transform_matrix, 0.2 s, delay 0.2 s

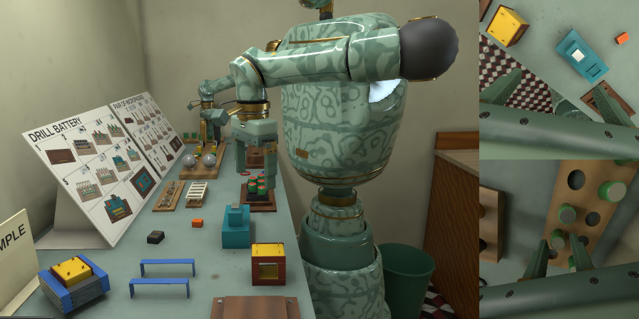R 157 -714 848, -1 0 -100, -1 -100 0, 33. L 449 219 960, 0 0 -100, 0 -100 0, 110. Base. Camera 789 810 1198, -44 -85 -29, -88 47 -3
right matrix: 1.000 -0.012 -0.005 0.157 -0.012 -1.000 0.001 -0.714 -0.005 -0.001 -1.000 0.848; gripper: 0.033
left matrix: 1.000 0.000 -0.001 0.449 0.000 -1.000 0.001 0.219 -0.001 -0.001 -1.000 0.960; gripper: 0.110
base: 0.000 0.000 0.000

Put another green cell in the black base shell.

right matrix: 1.000 -0.011 -0.005 0.158 -0.011 -1.000 0.000 -0.714 -0.005 0.000 -1.000 0.853; gripper: 0.000
